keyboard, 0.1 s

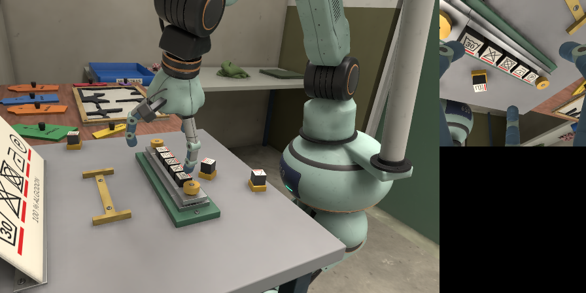R -76 225 521, -14 95 27, -62 -30 73, 115, tips 0 -67 147, 56 33 147, -56 32 147. Base. Camera 323, 3 39 92, 100 -8 0

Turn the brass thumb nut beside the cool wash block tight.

> d2 s2 i1 q9 l3 x17 thumb 0 3 0 index -3 -2 0 middle 3 -2 0
